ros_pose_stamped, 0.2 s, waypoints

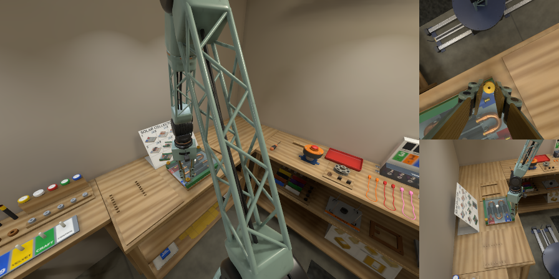R 558 -187 117, 0 0 -100, 58 81 0, 26. Base. Camera 43 147 759, 60 -60 -53, -71 -71 0
pose: {position: {x: 0.5583, y: -0.1870, z: 0.1175}, orientation: {x: 0.307, y: 0.952, z: 0.000, w: 0.001}}
gripper: {position: 0.0263}
base: {forward: 0.0000, left: 0.0000, turn_left: 0.000}

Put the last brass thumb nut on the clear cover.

pose: {position: {x: 0.5635, y: -0.1922, z: 0.1150}, orientation: {x: 0.308, y: 0.951, z: 0.000, w: 0.001}}
gripper: {position: 0.0000}
